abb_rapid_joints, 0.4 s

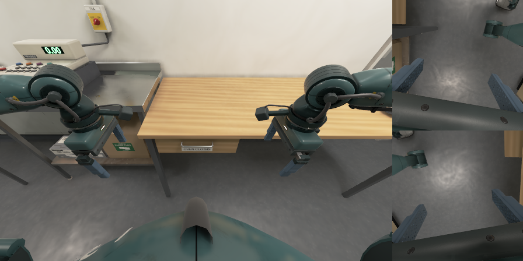R joints 130 59 -125 130 -78 77 -26, 355 -231 965, 7 0 -100, 100 0 7, 110. L joints 112 65 -104 130 -80 86 -26, 348 236 965, 4 -3 -100, -100 0 -4, 110. Torso joints 348. Base. Head 0 43. Camera 112 0 1281, 73 0 -68, 0 -100 0
T_ROB_R: MoveAbsJ [130.0,59.0,-124.5,129.9,-77.8,76.8,-25.8], vmax, fine, tool0;
T_ROB_R: g_MoveTo 110.0;
T_ROB_L: MoveAbsJ [112.3,65.1,-104.0,129.8,-79.9,86.5,-26.4], vmax, fine, tool0;
T_ROB_L: g_MoveTo 109.6;
Set_torso [347.8];
Set_base [0.0,0.0,0.0];
Set_head [0.1,43.1];

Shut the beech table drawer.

Stop;
